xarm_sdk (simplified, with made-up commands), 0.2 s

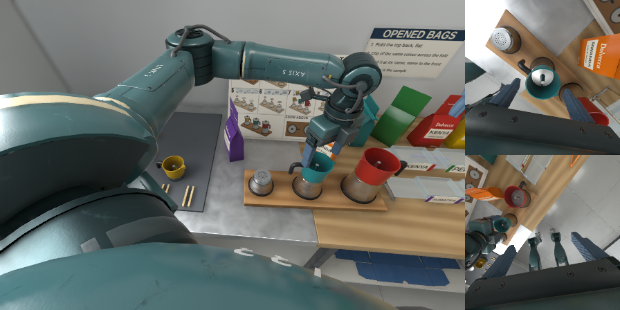R 478 -54 376, 0 0 -100, 0 -100 0, 110. L 490 147 160, 1 0 -100, 94 -34 1, 86. Base. Head 45 47. Camera 86 56 537, 48 48 -73, 71 -71 0
right.set_servo_cartesian([477.5, -54.3, 375.9, 180.0, 0.0, 0.0])
right.set_gripper_position(850)
left.set_servo_cartesian([489.8, 146.8, 160.4, 179.3, 0.0, 70.4])
left.set_gripper_position(661)
base.move(0.0, 0.0, 0.0)
head.move(45.0, 46.9)

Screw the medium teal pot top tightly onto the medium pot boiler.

right.set_servo_cartesian([477.5, -54.4, 376.2, 180.0, 0.0, 0.0])
left.set_servo_cartesian([489.1, 147.5, 158.4, 179.6, 0.4, 91.9])
base.move(-0.1, 0.1, 0.0)
